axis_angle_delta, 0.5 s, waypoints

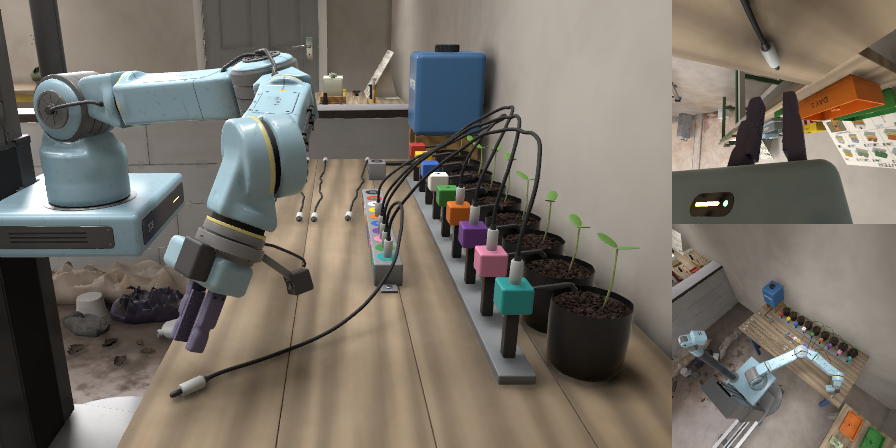R 386 -557 65, -36 -31 -88, 67 -74 -1, 19. Base. Camera 529 -1087 359, 0 95 -31, 100 0 -1

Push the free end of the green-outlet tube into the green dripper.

position: 0.5 0.4 -4.9; rotation: 0.00 0.02 1.00 3.1
